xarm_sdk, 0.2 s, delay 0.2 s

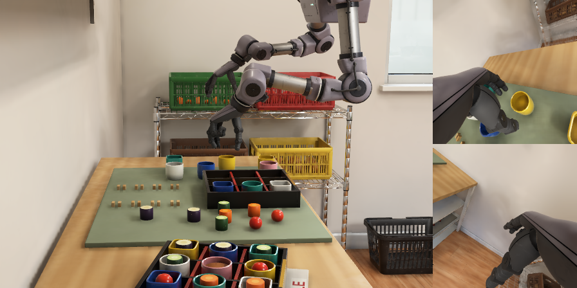R 340 -380 190, 0 0 -100, 100 0 0, 96, tips 15 -12 123, 26 105 124, 5 106 125, -16 106 122, -40 102 103. L 375 219 103, 0 0 -100, -77 64 0, 64, tips 15 -7 125, 24 -87 126, 5 -86 126, -11 -40 66, -27 -38 59. Base. Camera 535 2062 478, -7 -98 -20, -100 7 0
right.set_servo_cartesian([340.2, -380.4, 190.3, -180.0, 0.2, 90.0])
right.set_gripper_position(850)
right.move_thumb(15.0, -12.1, 123.1)
right.move_index(25.9, 105.4, 124.4)
right.move_middle(5.0, 106.3, 125.3)
right.move_ring(-16.1, 106.2, 121.7)
right.move_little(-39.7, 102.0, 103.2)
left.set_servo_cartesian([375.4, 218.8, 102.7, 179.9, 0.1, -130.1])
left.set_gripper_position(566)
left.move_thumb(15.0, -7.4, 124.7)
left.move_index(24.1, -86.6, 125.8)
left.move_middle(5.0, -86.0, 125.5)
left.move_ring(-11.3, -39.9, 65.8)
left.move_little(-27.1, -37.6, 59.3)
base.move(0.0, 0.0, 0.0)

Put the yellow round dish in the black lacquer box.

right.set_servo_cartesian([340.2, -379.6, 190.0, -180.0, 0.0, 90.0])
left.set_servo_cartesian([372.8, 196.5, 79.1, 179.8, 0.1, -134.4])
left.move_thumb(14.9, -7.0, 124.7)
left.move_index(24.4, -86.2, 125.8)
left.move_middle(5.0, -85.6, 125.5)
left.move_ring(-11.4, -39.9, 65.9)
left.move_little(-27.3, -37.7, 59.1)
base.move(0.1, 0.2, 0.0)
